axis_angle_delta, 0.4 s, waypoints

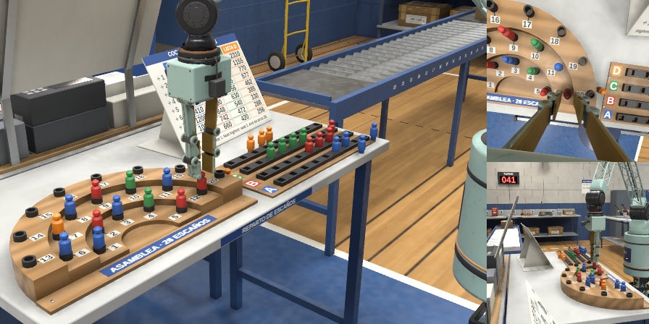R 586 459 945, 0 0 -100, 0 -100 0, 34. Base. Camera -308 1374 1487, 59 -71 -39, -76 -64 0

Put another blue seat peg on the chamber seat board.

position: -1.0 -6.0 3.0; rotation: -0.83 0.53 -0.18 0.2
base: 0.0 0.0 0.0
